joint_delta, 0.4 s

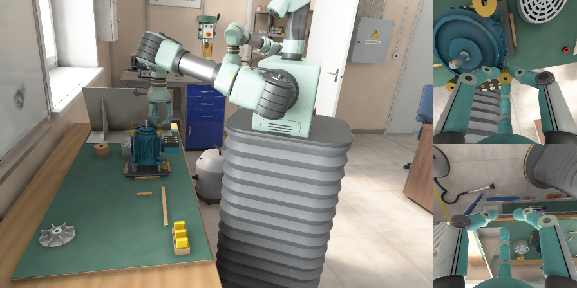R joints 137 80 -114 122 -120 133 87, 329 -413 315, 0 1 -100, 5 100 1, 31, tips 0 -23 147, 20 12 146, -20 12 147. L joints 105 1 -111 76 -96 89 1, 521 -51 197, 0 1 -100, 74 -68 0, 18, tips 0 17 146, 13 -9 146, -16 -7 146. Torso joints 448. Base. Camera -54 1015 576, 27 -89 -36, -95 -31 6

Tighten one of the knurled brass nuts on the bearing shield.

R500500500500500500500501t500500500i499500500m500500500 L502497498498507498358485t500480489i477517483m527513482 B500500500
